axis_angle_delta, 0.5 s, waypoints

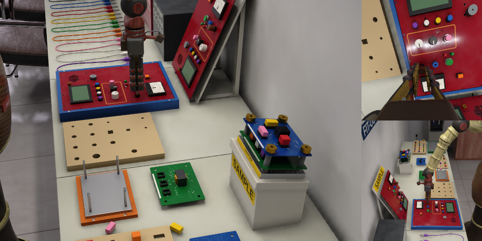R 557 256 907, 0 0 -100, -12 99 0, 17. Base. Camera 736 -1279 1744, -2 84 -54, 100 3 1

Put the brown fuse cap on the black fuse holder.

position: 0.1 0.0 -0.8; rotation: -0.20 0.10 -0.97 0.5; gripper: 0.0
base: 0.0 0.0 0.0
